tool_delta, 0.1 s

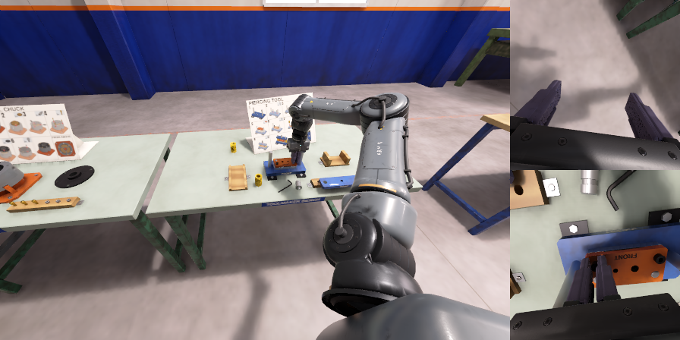R 202 552 663, 1 100 -1, -98 1 -18, 11. L -356 762 -76, -15 94 30, 61 -16 78, 94. Base. Head -73 43. Camera 1506, 0 68 73, 100 0 0

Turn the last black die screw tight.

R499501500499499548489 L501500500 B500500500 E501500
